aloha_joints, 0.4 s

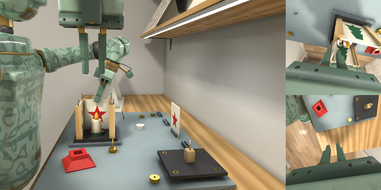R joints 140 64 -91 117 -116 147 -90, 360 -299 294, 0 0 -100, 100 0 0, 19. L joints 113 36 -92 116 -94 115 -137, 345 122 148, -38 0 -93, 0 -100 0, 19. Torso joints 275. Base. Camera 388 -738 322, 15 97 -18, 99 -15 2
[1.976, 0.627, -1.607, 2.031, -1.648, 2.007, -2.391, 0.17, 2.451, 1.124, -1.588, 2.042, -2.029, 2.574, -1.577, 0.17, 0.275, 0.000, 0.000, 0.000]

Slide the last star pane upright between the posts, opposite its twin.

[2.072, 0.633, -1.573, 1.905, -1.599, 2.111, -2.390, 0.17, 2.451, 1.123, -1.588, 2.041, -2.029, 2.573, -1.576, 0.17, 0.275, 0.000, 0.000, 0.000]
